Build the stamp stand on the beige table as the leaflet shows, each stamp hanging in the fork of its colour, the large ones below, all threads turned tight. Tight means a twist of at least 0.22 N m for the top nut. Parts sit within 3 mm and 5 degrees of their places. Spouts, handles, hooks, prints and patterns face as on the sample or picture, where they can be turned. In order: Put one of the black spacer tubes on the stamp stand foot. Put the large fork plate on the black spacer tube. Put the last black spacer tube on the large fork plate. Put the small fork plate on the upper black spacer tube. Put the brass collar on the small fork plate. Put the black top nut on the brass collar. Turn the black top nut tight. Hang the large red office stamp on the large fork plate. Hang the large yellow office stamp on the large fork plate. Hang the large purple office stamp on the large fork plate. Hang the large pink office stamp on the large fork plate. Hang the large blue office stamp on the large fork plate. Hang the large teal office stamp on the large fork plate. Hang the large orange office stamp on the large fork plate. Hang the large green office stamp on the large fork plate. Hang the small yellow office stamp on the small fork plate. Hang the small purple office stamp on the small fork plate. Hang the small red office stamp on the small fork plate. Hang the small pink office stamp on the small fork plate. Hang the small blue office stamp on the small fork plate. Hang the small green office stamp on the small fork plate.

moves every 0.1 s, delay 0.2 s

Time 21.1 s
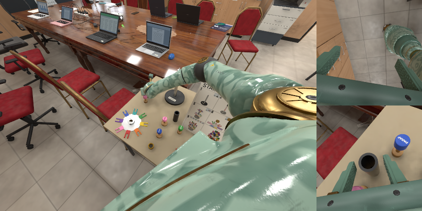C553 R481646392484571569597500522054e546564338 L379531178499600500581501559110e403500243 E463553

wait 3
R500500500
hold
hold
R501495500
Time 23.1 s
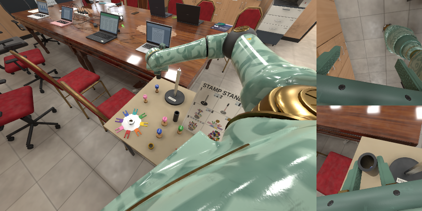C553 R502601395508571570599501488031e565540340 L379531178499600500581501559110e403500243 E463553

R523464503500511500500
R514477502500507500500
R507489501500504499500
hold
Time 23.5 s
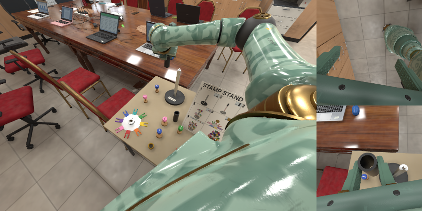C553 R513582397521571567595500469031e571533339 L379531178499600500581501559110e402500243 E463553

hold
hold
hold
hold
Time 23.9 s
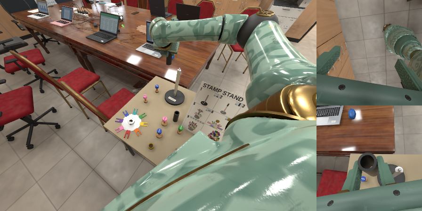C553 R515579397524571566594500466031e571532339 L379531178499600500581501559110e402500243 E463553

R505499497
R511500494
R520500490
R527501487
R528503485
